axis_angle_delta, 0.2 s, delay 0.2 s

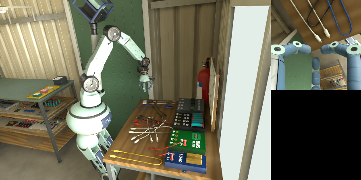R 298 323 107, 0 -1 -100, -81 -58 1, 23, tips 0 -20 132, 17 10 133, -17 10 132. Base. Camera 714 -1019 711, -33 86 -39, 94 32 -9

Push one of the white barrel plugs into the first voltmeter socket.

position: 0.6 0.6 -4.3; rotation: 0.06 0.06 -1.00 0.8; gripper: 2.4; thumb: 0.0 0.0 0.0; index: 0.0 0.0 0.0; middle: 0.0 0.0 0.0
base: 0.0 0.0 0.0
